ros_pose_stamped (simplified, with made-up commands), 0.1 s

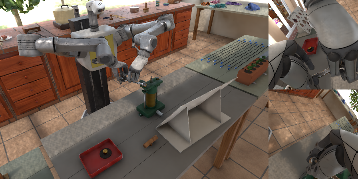R 520 -123 202, 16 6 -99, -34 94 0, 5, tips 17 39 134, 25 61 135, 7 61 135, -11 43 71. L 588 -97 220, -15 -11 -98, -41 91 -4, 9, tips 17 -32 122, 18 -69 124, 7 -47 80, -11 -43 71. Base. Camera 1269 -652 765, -63 53 -57, 65 76 -3
right_pose: {position: {x: 0.5204, y: -0.1233, z: 0.2019}, orientation: {x: -0.172, y: 0.981, z: 0.014, w: 0.085}}
right_gripper: {position: 0.0054}
right_thumb: {thumb_x: 0.0167, thumb_y: 0.0393, thumb_z: 0.1343}
right_index: {index_x: 0.0251, index_y: 0.0608, index_z: 0.1352}
right_middle: {middle_x: 0.0070, middle_y: 0.0610, middle_z: 0.1352}
right_ring: {ring_x: -0.0110, ring_y: 0.0434, ring_z: 0.0712}
left_pose: {position: {x: 0.5879, y: -0.0974, z: 0.2203}, orientation: {x: 0.207, y: -0.974, z: 0.039, w: 0.086}}
left_gripper: {position: 0.0091}
left_thumb: {thumb_x: 0.0167, thumb_y: -0.0324, thumb_z: 0.1219}
left_index: {index_x: 0.0184, index_y: -0.0688, index_z: 0.1235}
left_middle: {middle_x: 0.0071, middle_y: -0.0466, middle_z: 0.0803}
left_ring: {ring_x: -0.0107, ring_y: -0.0434, ring_z: 0.0712}
base: {forward: 0.0000, left: 0.0000, turn_left: 0.000}

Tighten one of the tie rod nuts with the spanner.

right_pose: {position: {x: 0.5129, y: -0.1040, z: 0.2026}, orientation: {x: -0.108, y: 0.990, z: 0.011, w: 0.086}}
right_gripper: {position: 0.0031}
right_thumb: {thumb_x: 0.0167, thumb_y: 0.0414, thumb_z: 0.1345}
right_index: {index_x: 0.0251, index_y: 0.0606, index_z: 0.1352}
right_middle: {middle_x: 0.0071, middle_y: 0.0615, middle_z: 0.1350}
right_ring: {ring_x: -0.0110, ring_y: 0.0434, ring_z: 0.0713}
left_pose: {position: {x: 0.5838, y: -0.0867, z: 0.2208}, orientation: {x: 0.142, y: -0.985, z: 0.032, w: 0.089}}
left_gripper: {position: 0.0090}
left_thumb: {thumb_x: 0.0164, thumb_y: -0.0324, thumb_z: 0.1218}
left_index: {index_x: 0.0184, index_y: -0.0687, index_z: 0.1234}
left_middle: {middle_x: 0.0071, middle_y: -0.0468, middle_z: 0.0799}
left_ring: {ring_x: -0.0107, ring_y: -0.0433, ring_z: 0.0707}
base: {forward: 0.0000, left: 0.0001, turn_left: 0.000}
